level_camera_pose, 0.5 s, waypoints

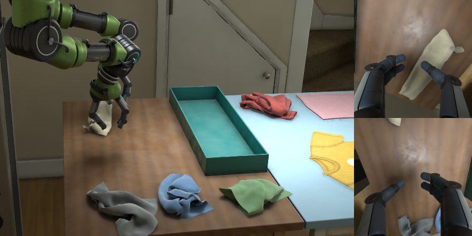R -174 681 1531, 13 98 13, 97 -15 17, 32, tips 0 -25 145, 12 24 146, -12 24 147. L -184 694 1770, 16 99 -4, -88 12 -45, 32, tips 0 25 145, 12 -24 146, -12 -24 146. Base. Camera 788, 1 39 92, 100 -4 0
R457670633513598513597485517032t500500500i500500500m500500500 L454673693516599496412512455032t500500500i500500500m500500500 B500500500

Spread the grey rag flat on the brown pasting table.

R476669588514599504597485519032i500499500 L467673654503600502455503411032
